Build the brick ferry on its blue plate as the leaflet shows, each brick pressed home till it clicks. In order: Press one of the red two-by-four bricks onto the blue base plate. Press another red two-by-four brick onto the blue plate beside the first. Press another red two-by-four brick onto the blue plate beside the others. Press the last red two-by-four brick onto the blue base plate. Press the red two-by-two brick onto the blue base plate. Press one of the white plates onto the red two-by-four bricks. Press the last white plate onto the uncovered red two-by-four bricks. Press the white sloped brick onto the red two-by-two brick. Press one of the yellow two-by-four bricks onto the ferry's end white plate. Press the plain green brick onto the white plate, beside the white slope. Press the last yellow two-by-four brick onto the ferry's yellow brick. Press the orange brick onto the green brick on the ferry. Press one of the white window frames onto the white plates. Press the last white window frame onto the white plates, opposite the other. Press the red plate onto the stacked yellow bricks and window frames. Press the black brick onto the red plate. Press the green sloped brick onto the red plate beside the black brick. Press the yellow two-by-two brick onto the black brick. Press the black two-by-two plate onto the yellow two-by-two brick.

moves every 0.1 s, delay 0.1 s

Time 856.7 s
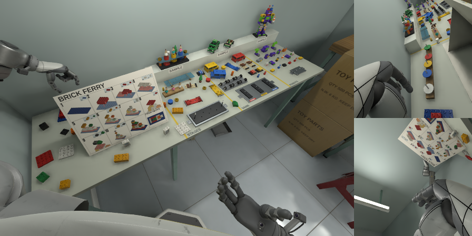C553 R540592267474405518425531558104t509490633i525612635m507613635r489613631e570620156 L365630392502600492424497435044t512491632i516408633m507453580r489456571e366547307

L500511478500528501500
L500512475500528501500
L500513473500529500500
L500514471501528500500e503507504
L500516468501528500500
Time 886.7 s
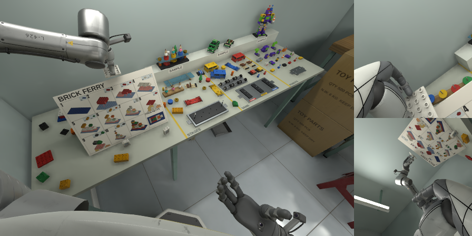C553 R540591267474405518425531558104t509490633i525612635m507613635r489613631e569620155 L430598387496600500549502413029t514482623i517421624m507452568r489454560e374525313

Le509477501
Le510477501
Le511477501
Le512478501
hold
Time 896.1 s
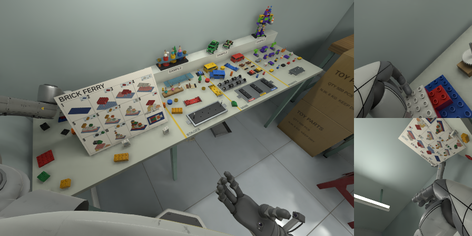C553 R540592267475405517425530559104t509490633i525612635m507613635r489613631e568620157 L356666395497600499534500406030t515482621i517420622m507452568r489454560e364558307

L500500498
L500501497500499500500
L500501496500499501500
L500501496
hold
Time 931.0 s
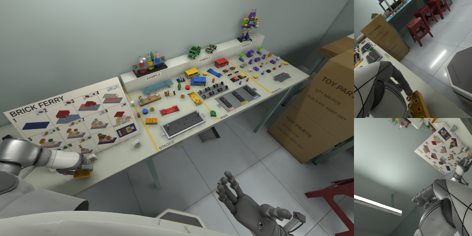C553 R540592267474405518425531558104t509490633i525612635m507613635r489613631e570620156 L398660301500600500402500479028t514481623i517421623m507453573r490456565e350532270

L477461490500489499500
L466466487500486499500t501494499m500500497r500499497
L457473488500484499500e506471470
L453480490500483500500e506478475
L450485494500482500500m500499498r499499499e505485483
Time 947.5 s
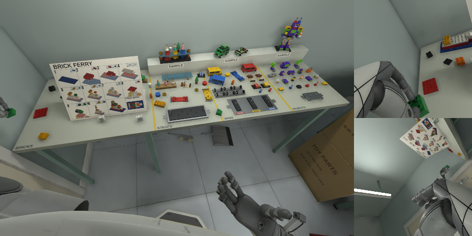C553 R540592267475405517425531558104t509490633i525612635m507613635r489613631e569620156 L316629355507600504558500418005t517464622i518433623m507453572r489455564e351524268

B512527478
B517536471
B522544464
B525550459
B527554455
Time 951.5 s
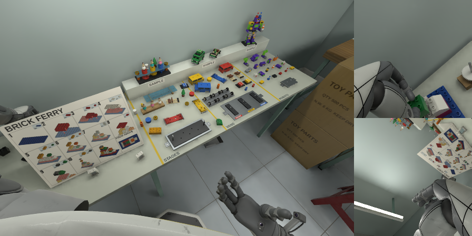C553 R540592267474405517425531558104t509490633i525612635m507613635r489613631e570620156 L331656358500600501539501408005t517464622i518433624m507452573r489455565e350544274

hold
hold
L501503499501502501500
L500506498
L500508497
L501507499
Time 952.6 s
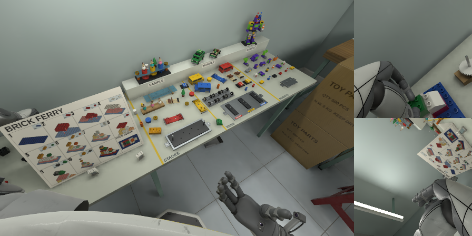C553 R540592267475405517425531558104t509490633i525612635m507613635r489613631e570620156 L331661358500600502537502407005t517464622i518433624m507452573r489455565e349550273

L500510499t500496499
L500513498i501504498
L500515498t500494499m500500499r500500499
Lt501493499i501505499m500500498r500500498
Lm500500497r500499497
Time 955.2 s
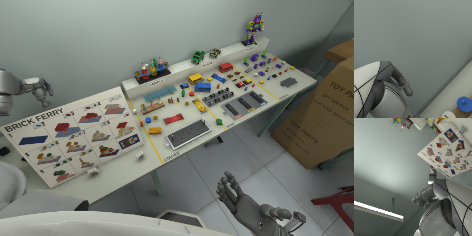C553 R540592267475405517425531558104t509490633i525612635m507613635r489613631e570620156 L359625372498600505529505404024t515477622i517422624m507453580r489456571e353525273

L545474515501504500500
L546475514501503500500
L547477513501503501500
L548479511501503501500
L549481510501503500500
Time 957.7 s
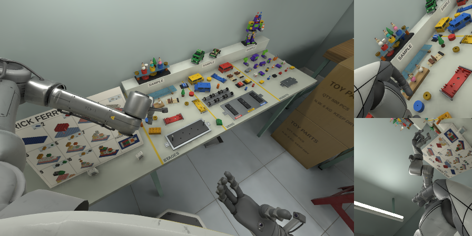C553 R540592267475405518425531558104t509490633i525612635m507613635r489613631e569620156 L469649360499600501508501400024t515477622i517422624m507453580r489456571e389570326

L501527496
L500515498
hold
hold
hold
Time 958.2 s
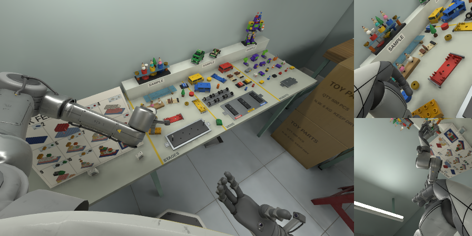C553 R540592267475405518425531558104t509490633i525612635m507613635r489613631e569620156 L470659358500600501508501400024t515477622i517422624m507453580r489456571e390576325

hold
hold
L499499499
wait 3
L500508499499500500500t500497501i500504500
L500517498t501495501i501505500e503507500
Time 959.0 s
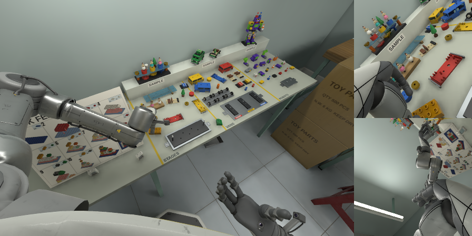C553 R540592267475405518425531558104t509490633i525612635m507613635r489613631e569620156 L470660358500600501508501400024t515477622i517422624m507453580r489456571e390576325

L500519498i501505500
L500516499t501495500i501505500
L500512499t501495500i500505500
L500508499t501495500i500505500
L501504499t501495500i500505500
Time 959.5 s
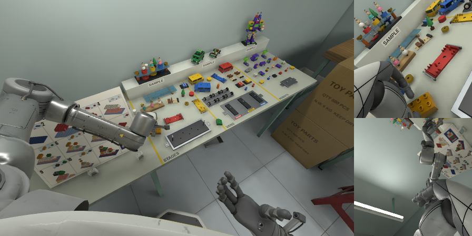C553 R540592267475405518425531558104t509490633i525612635m507613635r489613631e569620156 L469669358500600500508500400012t516470623i518430624m507453580r489456571e392581324

Lt501494500i501505500
Lt501494500i501505500
Lt501495500i501505500
Lt500497499i500502499
Lt501494497i501505497m500500497r500500497
Lt501493497i501506497
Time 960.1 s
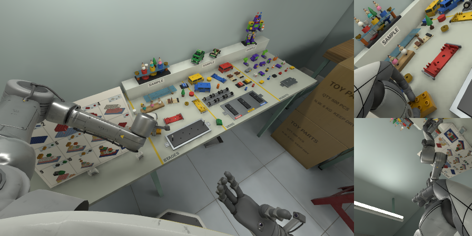C553 R540592267475405518425531558104t509490633i525612635m507613635r489613631e569620156 L470669358500600500508500400005t517465623i519434624m507453580r489456571e392581324

L500500499t501492497i501507497m500500496r500500497
L500498499t501492498m500500497r500500497
L500489499t501493498m500500497r500500497
L500476500m500500497r500500497
L500464505499496500500t501495498i501505498m500500497r500499497e497476507
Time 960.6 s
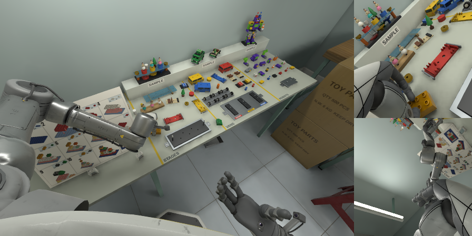C553 R540592267475405518425531558104t509490633i525612635m507613635r489613631e569620156 L469666358500600500508500400005t517465623i518434624m507453575r489456566e391579324

L498457513499492500500t501496499i501504499m500500497e500471510
L495457523499488500500m500499498e501473509
L490459532499485501500t501495498i501505498m500499500e502472509
L484464537499482501500i500504498
L478469539499481500500i501505498
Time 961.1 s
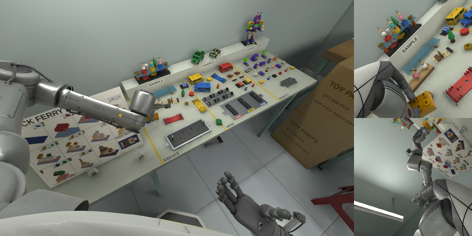C553 R540592267475405518425531558104t509490633i525612635m507613635r489613631e569620156 L466645370500600498528498404006t517465623i519434624m507452572r489455564e391564329

L471473536499480500500t501494498
L464477532499479501500t501495498i501505498m500500499r500499500e496483500
L459481527500479500500i501506498e491484496
L455484522500480500500t501494498r500499499e489486494
L451486517500480501500m500500499e486489491
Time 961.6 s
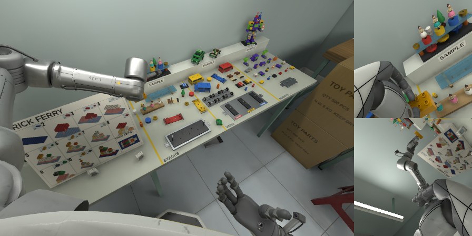C553 R540592267475405518425531558104t509490633i525612635m507613635r489613631e569620155 L447633387502600496563496422006t517465622i519434624m507452571r489454563e386555327

L448489511500481501500t500495499i500505498e485491489
L447492505500482501500t500496499i500504498m500500501r500501501e484491488
L446494501500482501500r500501502
L447496497500483501500m500500502
L447495495501484500500
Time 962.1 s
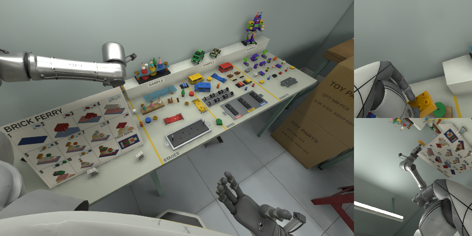C553 R540591267474405517425531558104t509490633i525612635m507613635r489613631e569620155 L418628392503600496586496449005t517465623i518434624m507452572r489455564e377550319

L447498491500485501500
L447498489500486501500e483490482
L448499487500486501500e484490482
L449500485501487501500e483492480
L449501483501487501500e484493479
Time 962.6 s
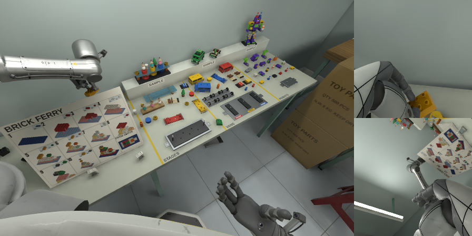C553 R540592267474405518425531558104t509490633i525612635m507613635r489613631e569620156 L389628387504600498597496475005t517465623i518434624m507452572r489455565e367546308

L450502481500488501500e487493482
L450503480500488501500
L451502480500488501500
L452505478500489501500
L452505477500489501500
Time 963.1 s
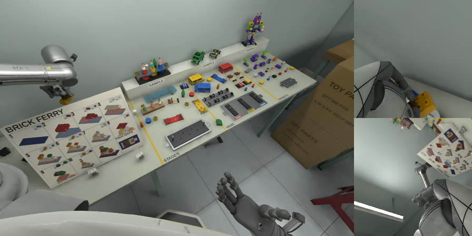C553 R540593267474405518425531558104t509490633i525612635m507613635r489613631e569620156 L364631378503600499600497495005t517465623i518434624m507452572r489455565e361544300

L452506476500489502500
L453507476501489502500
L454509475501489501500
L454510474500490501500
L456513473500490501500
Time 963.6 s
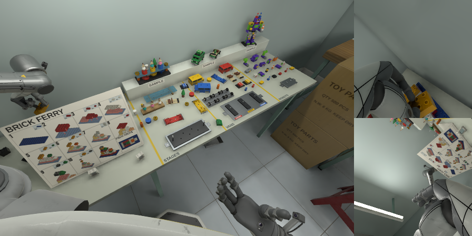C553 R540593267474405518425531558104t509490633i525612635m507613635r489613631e570620156 L335636364502600500598498518005t517465623i518434624m507452572r489455565e356542290

L458516473500489501500i501505498
L462520476500490501500t500495498e500506499
L469524479500491502500t500494498i501506497m500500499r500500499
L481524486500493502500t500494498i501507497m500500498r500499498
L491523492500495501500t500493498m500500497r500499497
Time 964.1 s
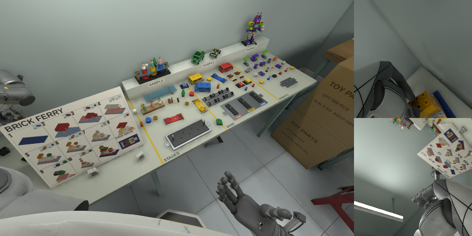C553 R540591267474405517425531558104t509490633i525612635m507613635r489613631e570620156 L314647352500600500593500536005t517465623i518434624m507452572r489455564e356546290

L498513497t500493498
L501503499t500494498m500499498
L501498499t500495498i501506497
Lt500496499i501504498m500500501r500500501
Lt500496499m500501503r500501502
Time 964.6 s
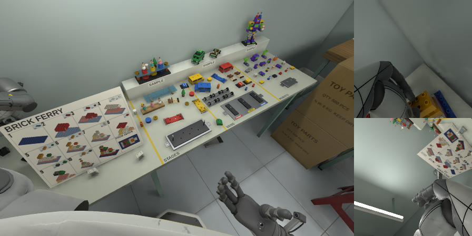C553 R540592267474405518425531558104t509490633i525612635m507613635r489613631e570620156 L313652351500600500592500539006t517465623i518434624m507451569r489454562e356549291

Lt500496499r500501503
L501501499m500501503
L500506499501501501500
L500507499
L500505499
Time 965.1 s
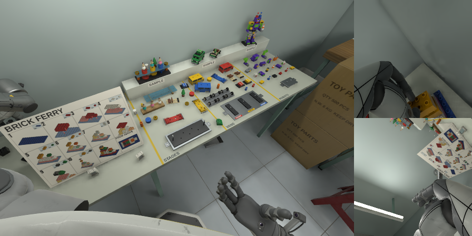C553 R540592267474405518425531558104t509490633i525612635m507613635r489613631e570620156 L312654351499600500593500538005t517465623i519434624m507453573r489455565e356551291

L500503499
L501503499
L501505499
L501508499t500495499i501505499
L501511499t500495499i501505499m500500499
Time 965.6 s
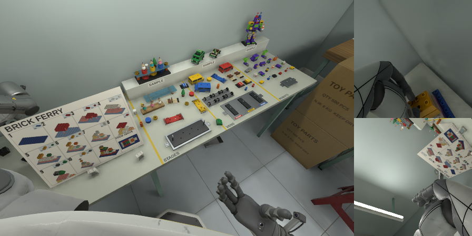C553 R540592267475405517425531558104t509490633i525612635m507613635r489613631e569620156 L312656351499600501592501538005t517465622i519434623m507453573r489455565e356552292

L501514499t500494499i501506499r500500499
L501517499t500493498i501507498m500499498r500499498
L501519499m500499497r500499497
L502520500
Lm500499497r500499498
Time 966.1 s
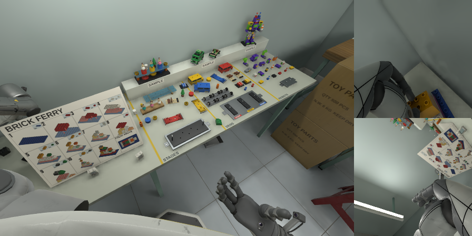C553 R540592267475405517425530559104t509490633i525612635m507613635r489613631e568620157 L310657352498600502592501539007t517466621i519435622m507452571r489454563e355554294

Lt501491500
hold
hold
L501508500t500496500i500503500
L501498500t500501500i500501500
L501497500i500500499
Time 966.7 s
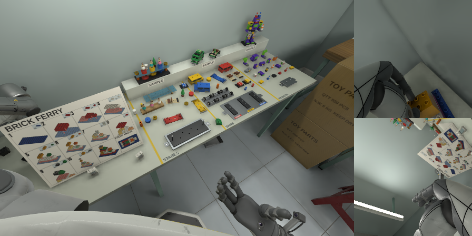C553 R540592267474405517425531558104t509490633i525612635m507613635r489613631e569620156 L312657351499600501592501538007t517466621i519434622m507451568r489453561e356553292

Lt500502499i500499499
L503496498i500498500
L503494498t500502500i500498500
L501485499500501501500t499505500i499494500m500500501r500500501
L500475499500504500500t498508501i498490501m500501505r500502505
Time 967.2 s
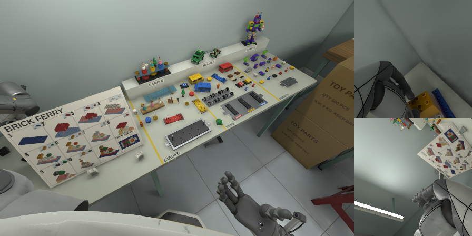C553 R540592267474405518425531558104t509490633i525612635m507613635r489613631e570620156 L312654351498600500593501537012t517469620i519431621m507451568r489453561e356551291

L502463499500511500500i499491502m500501506r500503507
L505454499500518500500i499494502m500500506r500503507
L508453499500523499500t500503501m500500506r500501505
L509458498500527499500m500501505r500500503
L509465498500529499500m500501504r500500502
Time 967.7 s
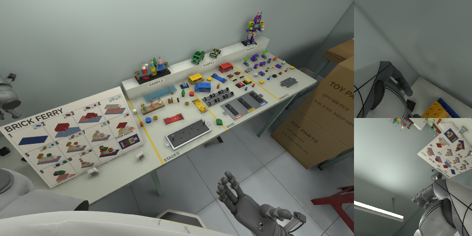C553 R540592267475405517425531558104t509490633i525612635m507613635r489613631e570620156 L314634351499600501600501508023t515476622i517422623m507452577r489457569e353536281

L510471497500529499500
L510476496500529499500r500500501
L510480495500529499500
L510484494500529499500m500500501
L510487492500529499500
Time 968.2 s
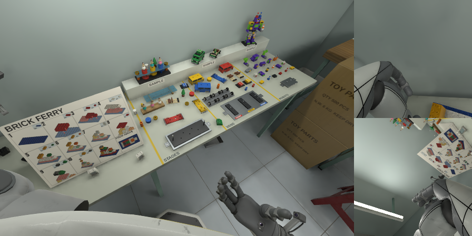C553 R540592267474405517425531558104t509490633i525612635m507613635r489613631e570620156 L320620350500600500587500450024t515477622i517422623m507453580r489456571e353518264

L510490491500529499500
L509492491500529499500
L510495491500529499500
L509498489500529499500
L509500488500529499500
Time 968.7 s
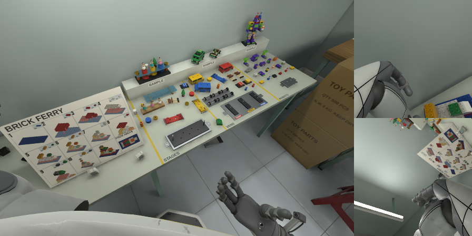C553 R540592267474405517425531558104t509490633i525612635m507613635r489613631e570620156 L325617345500600499548499412024t515477622i517422623m507453580r489456571e355511257

L509502487500529499500
L509506487500530499500
L508508487500529499500
L508511486500529499500
L509514485500529499500
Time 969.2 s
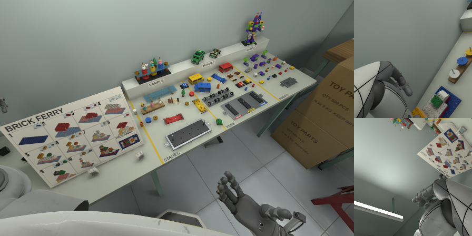C553 R540592267474405517425531558104t509490633i525612635m507613635r489613631e570620156 L330620338500600499494499400024t515477622i517422623m507453580r489456571e353514253

L508517484500529499500
L507520484500529500500
L507524484500529500500
L507529483500528500500
L507535483500528500500
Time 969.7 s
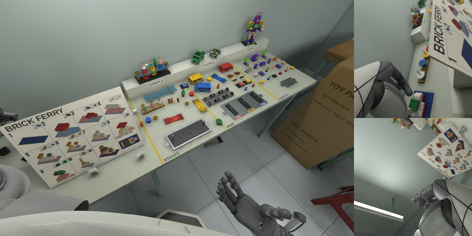C553 R540592267474405517425531558104t509490633i525612635m507613635r489613631e570620156 L333631330499600500447500415024t515477622i517422623m507453580r489456571e352519259

L506540484499527500500
L505543487499524500500
L503542490500519500500
L502536494500513500500
L502527497500508500500
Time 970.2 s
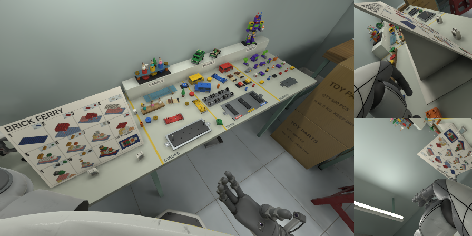C553 R540592267474405518425531558104t509490633i525612635m507613635r489613631e570620156 L335655323500600500415501447024t515477622i517422623m507453580r489456571e351538276

L502514498
hold
L501499499
hold
L501501500t500498500i500502500
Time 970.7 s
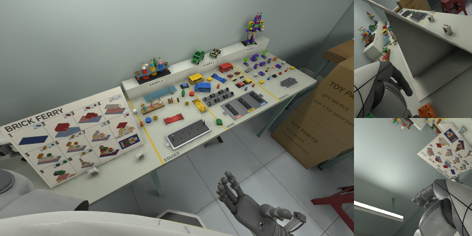C553 R540592267474405517425531558104t509490633i525612635m507613635r489613631e570620156 L336659323500600500413501450024t515477622i517422623m507453580r489456571e351541278

L501508499499500501500t501495500i501505500
L500516498
L500519498t501495500i501505500
L501517499t500496500i500505500
L501512499t501496500i500505500
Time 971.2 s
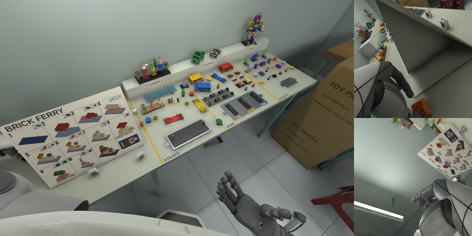C553 R540592267474405518425531558104t509490633i525612635m507613635r489613631e570620156 L336666322500600499413500450015t516472622i518428624m507453580r489456571e352546280

L501507500t500496500i500505500
L501503500t501496500i501505500
Lt501496500i501505500
Lt501496500i501505500
Lt500500501i499500500
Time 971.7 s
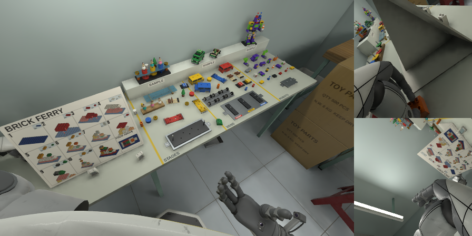C553 R540592267474405517425531558104t509490633i525612635m507613635r489613631e570620156 L335669323500600500414500450006t517466623i519435624m507453580r489456571e352550281

Lt500497499i500503499m500500499r500500499
Lt501494498i501505497m500500496r500500497
Lt500495498
Lt501494498i501505498m500500496r500500497
L501497499t500496499i500503499m500500497r500500497
L501488499m500500497r500500497
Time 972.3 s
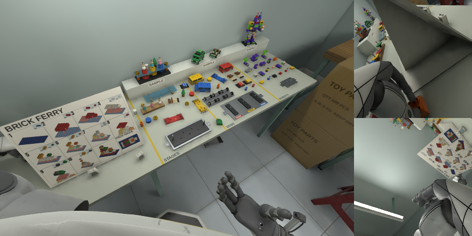C553 R540592267474405517425531558104t509490633i525612635m507613635r489613631e570620156 L336669323500600500414499450006t517466622i519435623m507453576r489456568e352550281

L501477500500499500500r500499498
L503464502499494501500
L506455506499488501500
L509451511499481501500
L512452517498476502500
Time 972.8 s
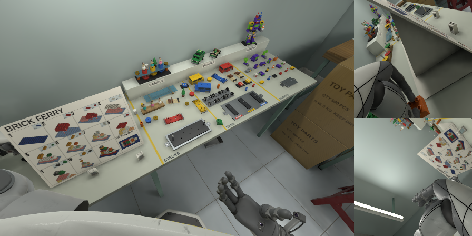C553 R540592267475405517425531558104t509490633i525612635m507613635r489613631e570620156 L337653325498600498421497439006t517466623i518435624m507453573r489455565e351531271

L512456522498473502500t501495499i501505499m500500499r500500499
L510461525498471501500i501505498m500499498r500499498
L507466526498471501500t500494498i501506498m500499497
L504471527499471500500i501506497r500499498
L500478527500471500500m500500497r500499498
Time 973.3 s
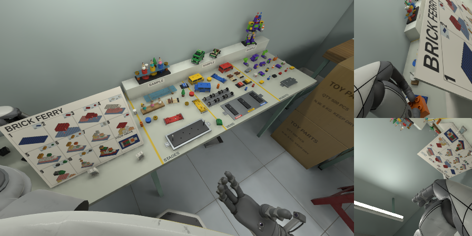C553 R540592267475405517425531559104t509490633i525612635m507613635r489613631e570620156 L341633336496600493458492410006t517466623i519435624m507452571r489455563e352520261

L496484527500471500500r500499498
L491492528502471500500r500499498
L487502527503472500500
L483518524504474500500
L482533520505478500500
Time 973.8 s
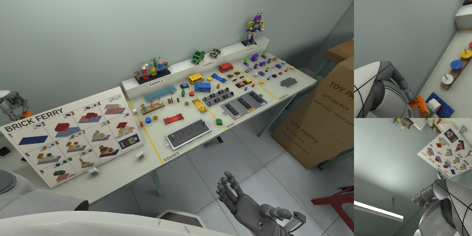C553 R540592267474405517425531558104t509490633i525612635m507613635r489613631e570620156 L337627351500600493510493401006t517466623i519435624m507452569r489453561e352520264

L486541514504484501500
L491543507502489502500
L497538501501494501500
L500530498501497501500
L500517497
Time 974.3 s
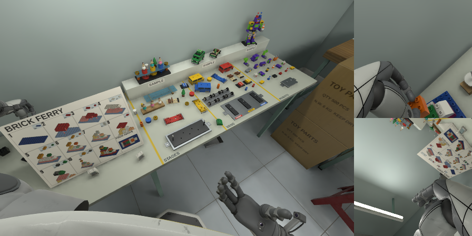C553 R540592267474405518425531558104t509490633i525612635m507613635r489613631e570620156 L330648358501600499537499407006t517466623i519435624m507452569r489453560e351537273

Lt501495498i501504498
Lt500497499i500503499m500500501r500501502
Lm500500503r500502503
Lm500500504r500502503
Lr500501503
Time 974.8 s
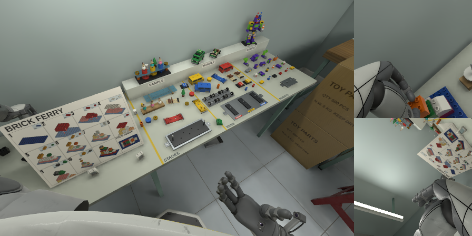C553 R540592267474405518425531558104t509490633i525612635m507613635r489613631e570620156 L330652357500600499538499407006t517466623i518435624m507452570r489454562e350541273

L502499500
hold
hold
hold
L502503500501499500500
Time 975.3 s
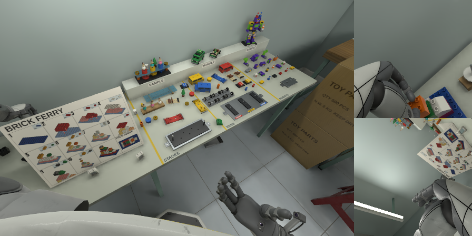C553 R540592267474405518425531558104t509490633i525612635m507613635r489613631e570620156 L330653358500600499538499407006t517466623i518435624m507452572r489455565e350541274

L503507501502499500500
L502506500
L501504499
L501503500
L501504499
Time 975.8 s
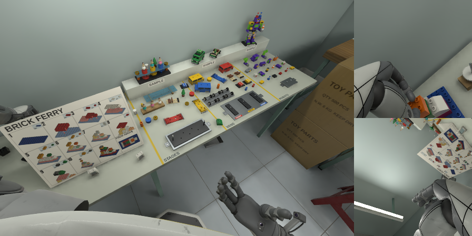C553 R540592267474405517425531558104t509490633i525612635m507613635r489613631e570620156 L331656358500600501538501408006t517466623i518435624m507452572r489455565e350544273

L501507499
L501511499500500500500t501495499i501504499
L501513499r500500499
L501515499t501494499i501504499m500500499r500499498
L502516499t501493499i501505499m500500498r500499497
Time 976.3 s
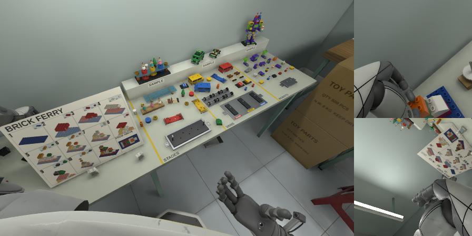C553 R540592267475405517425531559104t509490633i525612635m507613635r489613631e569620157 L330657359500600502539502408007t517467622i519436623m507452572r489455565e349547274

Lm500500497
L502515499i501506499m500500497r500499498
Lr500499498
L502513499t500494500i500504500
L502506499t500498500i500502500m500500501r500501500
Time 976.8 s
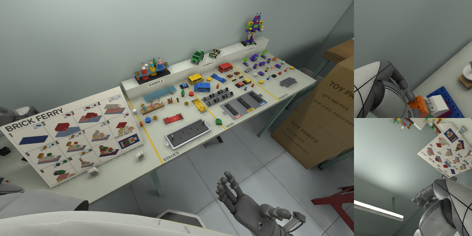C553 R540592267475405517425531559104t509490633i525612635m507613635r489613631e569620157 L330657359500600503539502408007t517467621i519436622m507452569r489453561e348548274

L502498499t500501500i500499500r500501501
L502497499
Lt500502500r500500501
Li500498500
L501496499i500498500
